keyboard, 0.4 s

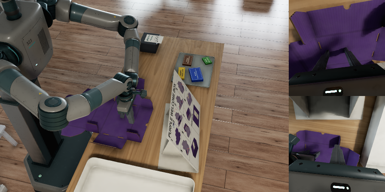R -113 1195 946, 8 100 -2, -28 1 -96, 0. L -166 1328 1121, -20 98 6, -28 0 -96, 64. Base. Camera 1345, -3 73 68, 100 4 0

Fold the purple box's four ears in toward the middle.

R> d47 f24 k1 l3 L> d6 f1 w19
